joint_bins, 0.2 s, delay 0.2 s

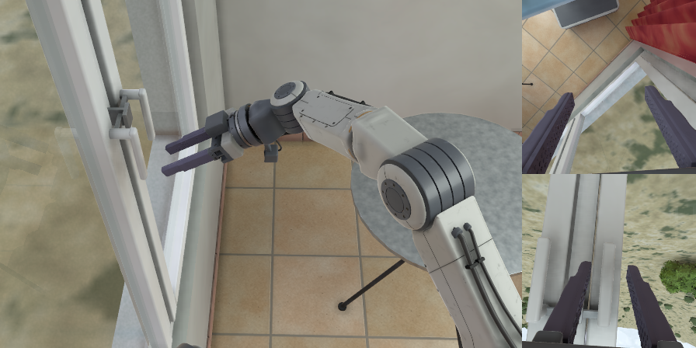R joints 29 44 72 71 50 -100, 930 -349 1285, 77 40 -50, -46 89 0, 40. L joints -16 -8 85 0 104 3, 532 113 1482, 0 0 -100, 22 98 0, 80. Torso joints 893. Camera 427 197 2082, 33 -56 -76, -87 -49 -2

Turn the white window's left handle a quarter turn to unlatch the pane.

123 137 114 124 125 136 127 128 128 128 128 128 128 255 128
